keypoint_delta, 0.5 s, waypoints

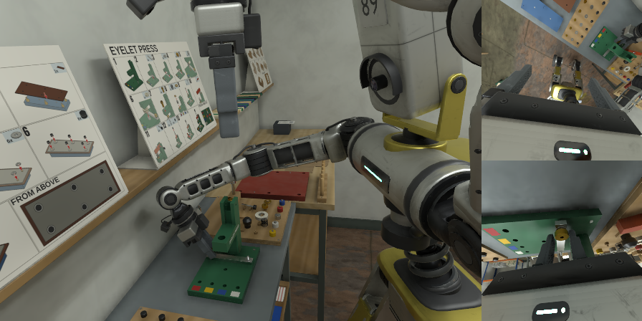R -129 562 754, 50 87 -3, 7 0 100, 28. L -21 81 384, 0 100 0, -4 0 100, 110. Base. Camera 1429, -3 35 94, 100 8 0

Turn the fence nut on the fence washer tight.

R477500502501500504501501495 L500500499 B500500500
